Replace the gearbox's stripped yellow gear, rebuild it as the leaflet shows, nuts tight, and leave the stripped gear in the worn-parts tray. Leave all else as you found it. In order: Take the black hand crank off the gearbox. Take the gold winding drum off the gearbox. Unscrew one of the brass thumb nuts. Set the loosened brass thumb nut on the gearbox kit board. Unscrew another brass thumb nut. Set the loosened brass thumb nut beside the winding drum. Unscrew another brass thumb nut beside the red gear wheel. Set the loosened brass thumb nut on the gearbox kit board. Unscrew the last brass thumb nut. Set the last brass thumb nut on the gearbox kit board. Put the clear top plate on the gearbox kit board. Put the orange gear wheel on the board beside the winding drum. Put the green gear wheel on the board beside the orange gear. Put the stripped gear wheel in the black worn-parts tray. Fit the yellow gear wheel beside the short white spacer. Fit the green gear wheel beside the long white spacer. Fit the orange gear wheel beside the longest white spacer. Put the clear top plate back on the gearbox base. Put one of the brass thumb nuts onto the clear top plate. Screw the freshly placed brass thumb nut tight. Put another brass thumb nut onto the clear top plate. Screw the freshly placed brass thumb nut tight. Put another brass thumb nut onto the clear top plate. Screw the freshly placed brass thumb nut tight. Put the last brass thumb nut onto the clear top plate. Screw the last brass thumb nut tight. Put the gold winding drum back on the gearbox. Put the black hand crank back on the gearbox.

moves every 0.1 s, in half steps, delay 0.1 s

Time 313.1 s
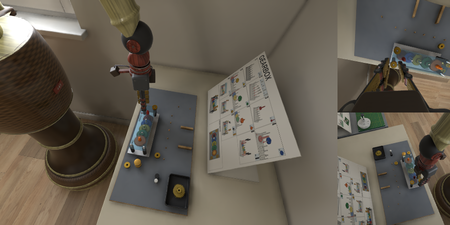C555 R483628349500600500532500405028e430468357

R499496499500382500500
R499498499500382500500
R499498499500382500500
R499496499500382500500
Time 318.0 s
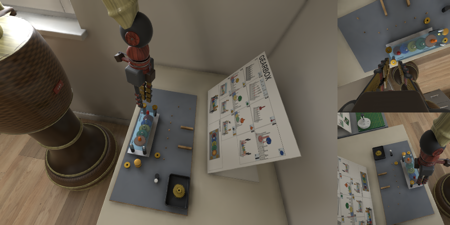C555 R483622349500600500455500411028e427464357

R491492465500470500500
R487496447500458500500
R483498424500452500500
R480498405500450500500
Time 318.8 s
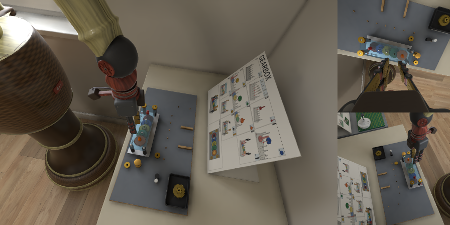C555 R476621313500600501519501402028e422465337

R480500403497450500500
R483504421497452500500
R487514444497456500500
R491524465497464500500
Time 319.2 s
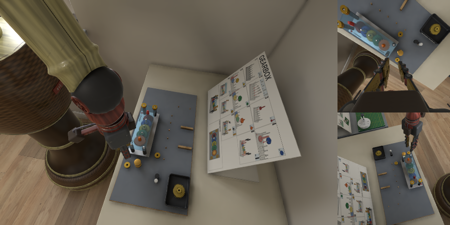C555 R472623295500600501553501415028e420468326

R495532483497478500500
R497534494
R499528501
R497516503
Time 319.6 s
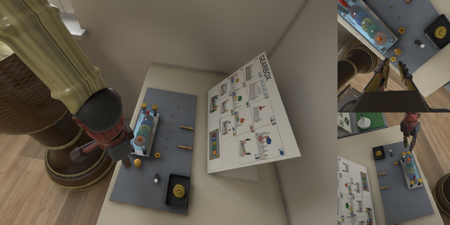C555 R472631292500600500561500421028e423474323

R497504503
hold
hold
hold
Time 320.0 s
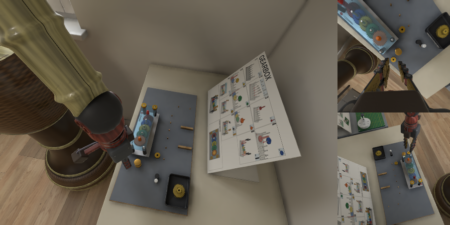C555 R472632292500600500561500420028e423474323

hold
hold
R500498503
R500498506
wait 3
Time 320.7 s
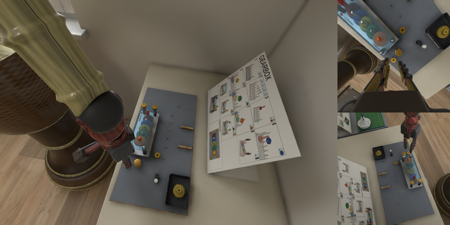C555 R472632293500600500561500420028e423475324

R497502503
R498510504
R498522504
R500532503
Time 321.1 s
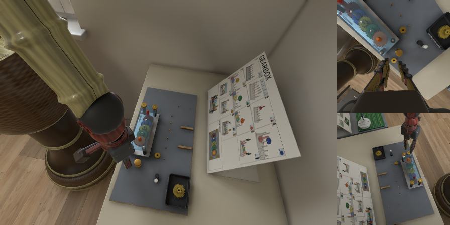C555 R472635293500600500561500420028e424477323

R500538503
R500536503
R496528504
R497514503500500500486
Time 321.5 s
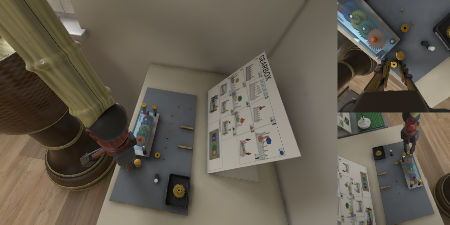C555 R472643293500600500561500420028e427483321

R499504501
hold
hold
R497496503
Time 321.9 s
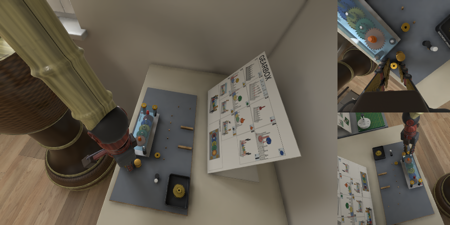C555 R472644293500600500561500420022e428484321

hold
hold
hold
hold
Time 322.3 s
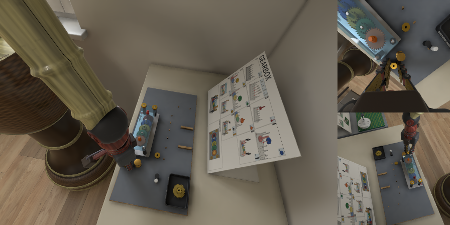C555 R472644293500600500561500420021e428484321

hold
R499486501
R499472501
R499452501
R498438504500494500500
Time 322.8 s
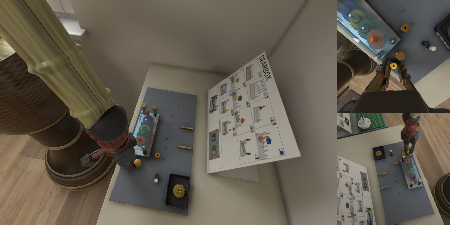C555 R472640293500600500561500420021e426480322

R500428508500470500500
R501428513500444500500
R505432520501418501500
R508440527501400501500
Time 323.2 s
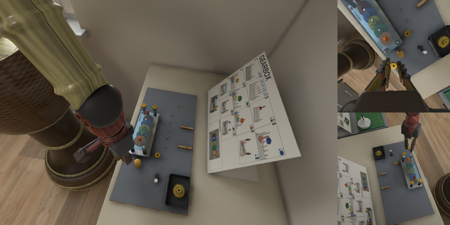C555 R472626295500600500581499442021e421469327

R511460536501392501500
R512480540500390500500
R506498537501392499500
R505506530501396499500
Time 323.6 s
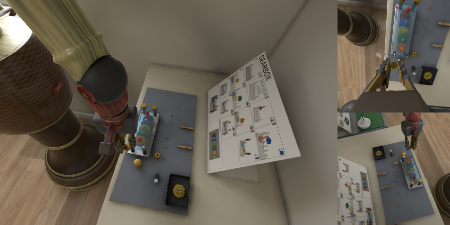C555 R475619302500600499598500520021e420465332

R502514520501418499500
R502514511500446500500
R500510506500472500500
R500506503
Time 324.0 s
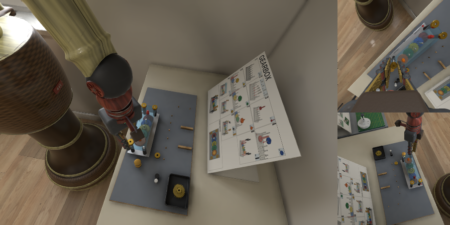C555 R476622306500600500574500567021e422467333

R497502503
hold
hold
hold
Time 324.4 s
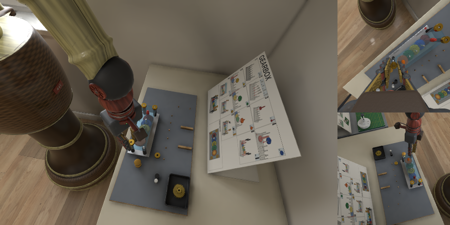C555 R476623306500600500573500568021e423468333

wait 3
R497498503
R494502503
R493506504
R494506503
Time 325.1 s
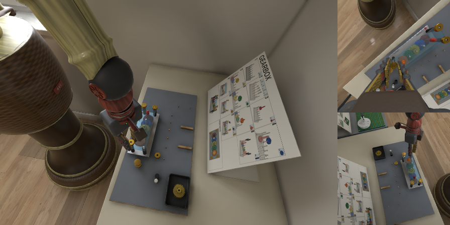C555 R475624306500600500573500568021e423468333

R499506501
R499506501
R499506501
R499506501
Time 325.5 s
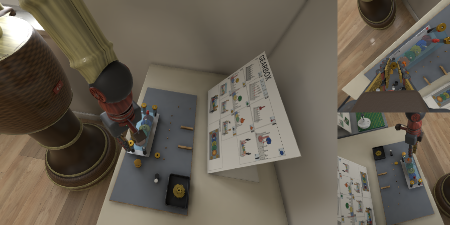C555 R475626306500600500573500568021e424470332

R499504501
hold
R499496501
hold
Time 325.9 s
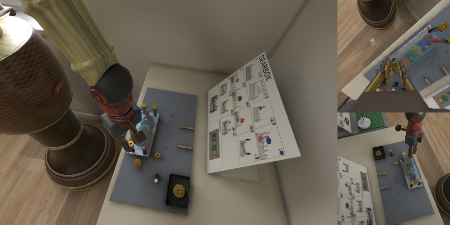C555 R475628306500600500573500568021e424470332

hold
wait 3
R500496503499548499505
R500496503499598499500
R500496503500616500500
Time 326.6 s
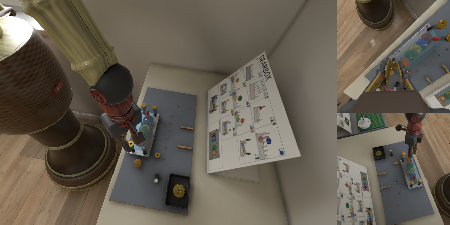C555 R475628306500600499588500548021e424470332

R501496501500616500500
R500496500500616500500
R500496500500618500500
R499496501500618500500
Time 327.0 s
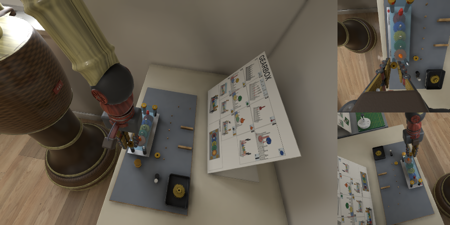C555 R476628306500600500593500463021e424470332

R499496501499618501514
R499496501499618501507
R499498501500600500500
R497496500500518500500
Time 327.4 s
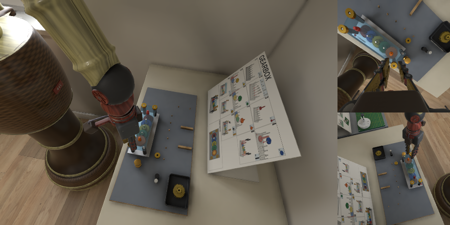C555 R476627306500600500530500405035e424470332

R494494500500432500500
R496494501500390500500
R497496503501382499500
R499498501501382499500
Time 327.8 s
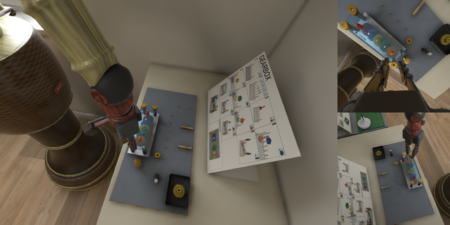C555 R475627306500600500571500430028e424470332

R499498501500382500500
R499496501500382500500
R500496503500384500489
R497496503501384499500
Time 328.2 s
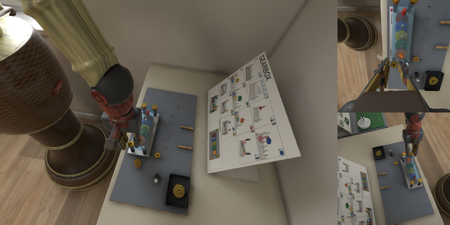C555 R475627306500600500599500511028e424470332

R497496503501398499500
R499496501499480499500
R499496501499570499500
R497496503500610500500
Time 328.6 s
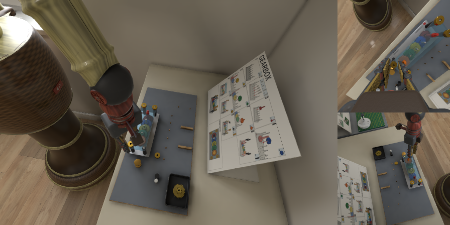C555 R476627306500600500588500547021e424470332

R497496503500616500500
R497496503499618501500
R497496503499618501500
R497496503500618500500
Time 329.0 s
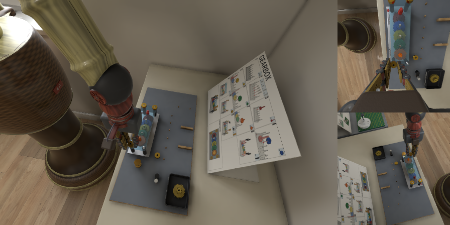C555 R476627306500600499593500462021e424470332

R497496503500618500514
R497496503500618500508
R497496503500600500500
R497496503500518500500
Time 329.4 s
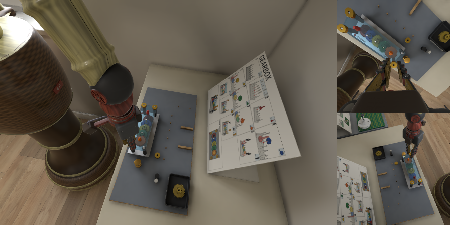C555 R475627306500600500530500405024e424470332

R499496501500432500500
R500498503501390499500
R499498501501382499500
R499496501500382500500
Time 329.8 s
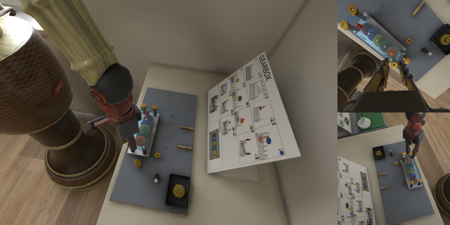C555 R475627306500600500571500430029e424470332

R499496501500382500500
R499496501500382500500
R499496501500384500489
R499496501500384500500
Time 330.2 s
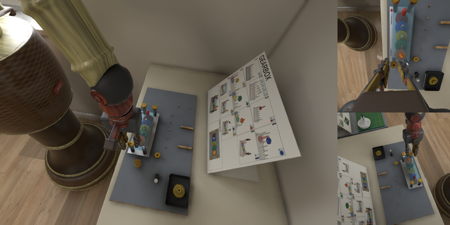C555 R475627306500600500599500511029e424470332

R497498503501398499500
R497498503500480500500
R499496501500570500500
R499496501499610499500
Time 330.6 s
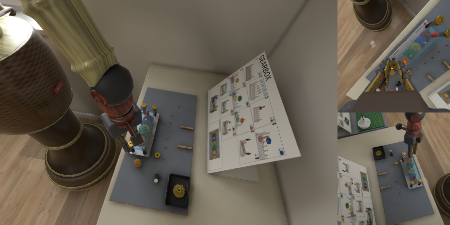C555 R475627306500600500588500548021e424470332

R499496501499618499500
R499496501500618500496
R499496501500618500500
R497496503500618500500
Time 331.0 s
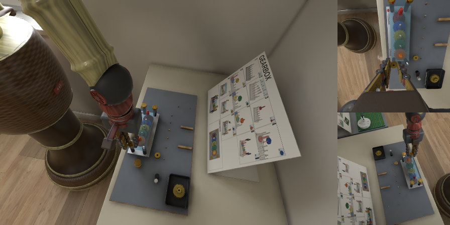C555 R476627306500600500593500462021e424470332

R497496503500618500515
R497496503500616500507
R497496503501600501500
R497496503501520501500
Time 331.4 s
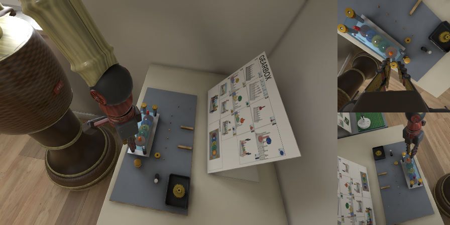C555 R476627306500600500531500405022e424470332

R499496501500432500500
R499496501500390500500
R499496501500382500500
R499498501500382500500
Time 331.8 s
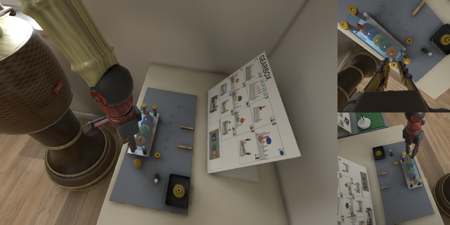C555 R475627306500600500571500430028e424470332

R499498501501382499500
R499496501501382499500
R499496501500384497489
R497496503499384499500
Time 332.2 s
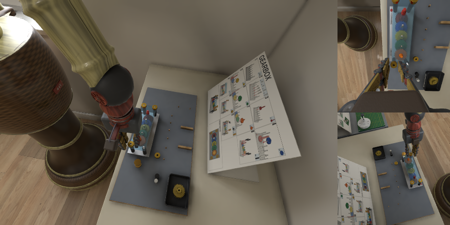C555 R476627306500600500599500511028e424470332

R497496503500398500500
R500496503500480500500
R499496501500570500500
R497496503500610500500
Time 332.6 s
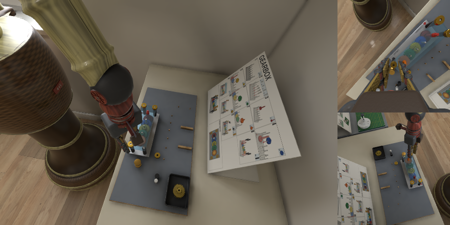C555 R476627306500600500588500547028e424470332

R497496503500616500500
R499498501499616501500
R497498503499618501500
R497498503500618500500
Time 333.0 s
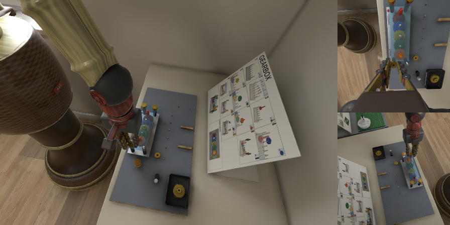C555 R476627306500600500593500462021e424470332

R497498503500618500514
R497498503500616500508
R497498503500600500500
R497498503500520500500
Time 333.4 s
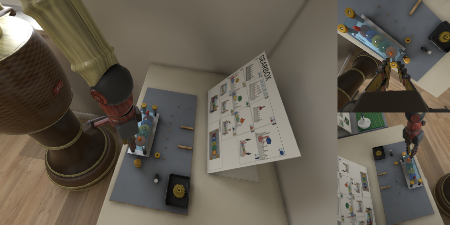C555 R476627306500600500531500405021e424470332

R497496503500432500500
R499496501500390500500
R499496501500382500500
R499496501500382500500
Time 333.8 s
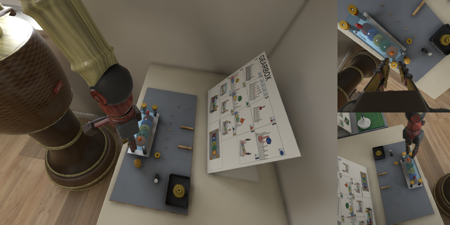C555 R475628306500600500571500430029e424470332

R499496501500382500500
R499496501500384500500
R499496501501384499489
R500496503501382499500
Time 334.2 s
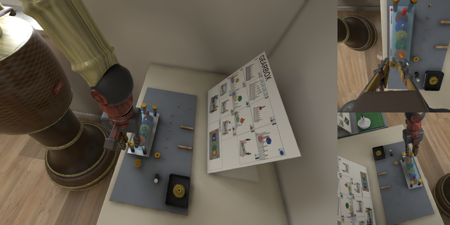C555 R475627306500600500599500511029e424470332

R497498503500390500500
R497498503500432500500
R499496501500476500500
hold
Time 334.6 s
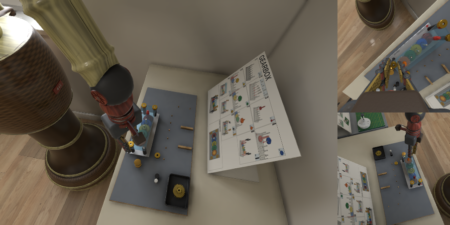C555 R475628306500600500573500568021e424470332

hold
R499496501499502499496
hold
R499496501500500500500
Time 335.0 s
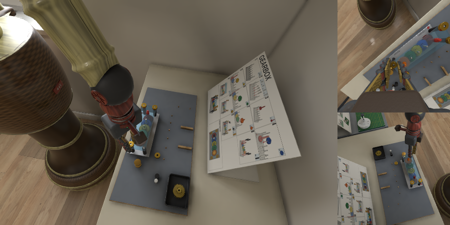C555 R475628306500600500573500568021e424470332

hold
hold
R499496501500548500500
R499496501500598500500
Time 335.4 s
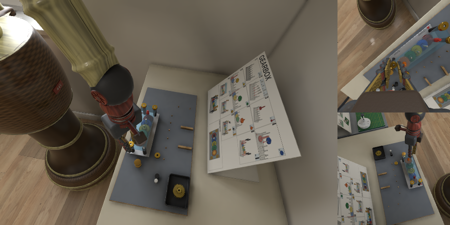C555 R475628306500600500576500565021e424470332

R499496501499616499500
R499496501499618501500
R497496503499618501500
R497496503500616500500
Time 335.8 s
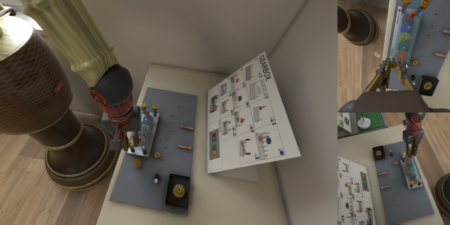C555 R476628306500600500599500483021e424470332

R497496503500616500500
R497496503500618500515
R497496503500618500508
R497496503500602500500
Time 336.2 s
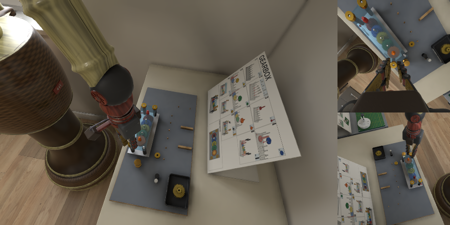C555 R476628306500600500550500413020e424470332

R497496503500520500500
R499496501500430500500
R499496501500390500500
R499496501500382500500
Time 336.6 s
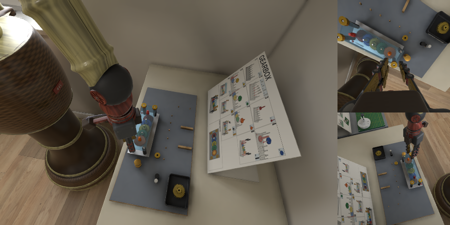C555 R475628306500600500554500416029e424470332

R499496501500382500500
R499496501500382500500
R500496503500382500500
R498498504501384499489
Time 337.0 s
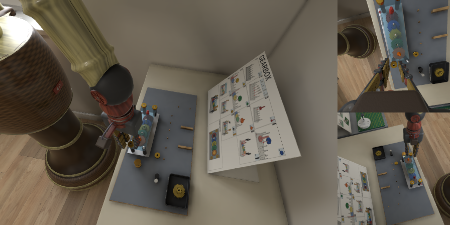C555 R475627306500600500599500489029e424470332

R497498503501384499500
R497496500500398500500
R499496501500480500500
R499496501500570500500
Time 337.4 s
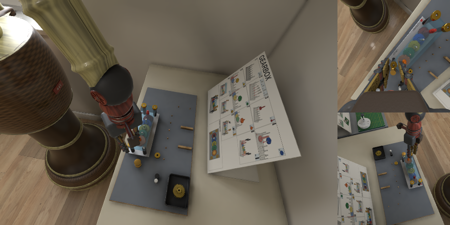C555 R475627306500600500580500560026e424470332

R499496501500610500500
R499496501499618501500
R497496503499618501500
R497496503499616499496
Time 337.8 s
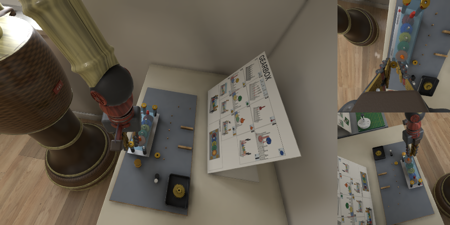C555 R476628306500600500599500483021e424470332

R497496503500616500500
R497496503500618500515
R497496503500618500508
R497496503500602500500
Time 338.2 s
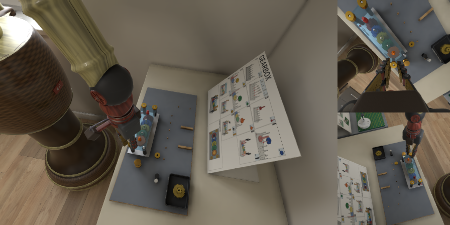C555 R476628306501600500550499413021e424470332

R497496503501520501500
R499496501500430500500
R499498501500390500500
R499498501500382500500
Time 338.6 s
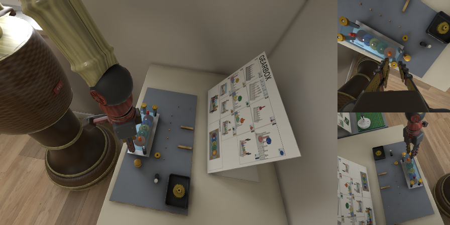C555 R475628306500600500554500416029e424470332

R500496503500382500500
R499496501500382500500
R497496503500384500500
R499496501501384499489
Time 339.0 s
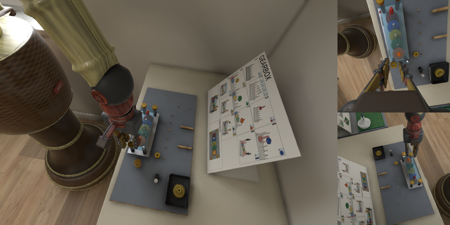C555 R475628306500600500599500489029e424470332

R499496501501382499500
R499496501500398500500
R497496503500482500500
R499496501500570500500
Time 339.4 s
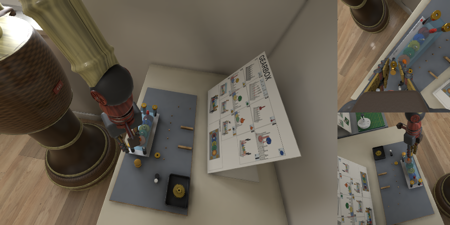C555 R475628306500600500580500559029e424470332

R499498501500610500500
R499498501499616501500
R497498503499616501500
R497498503500618500496
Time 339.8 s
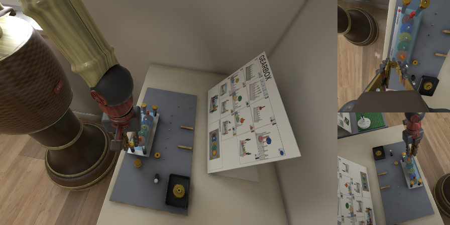C555 R476628306500600500599500484021e424470332

R497498503500618500500
R497498503500618500515
R497498503499616501508
R497498503499600501500
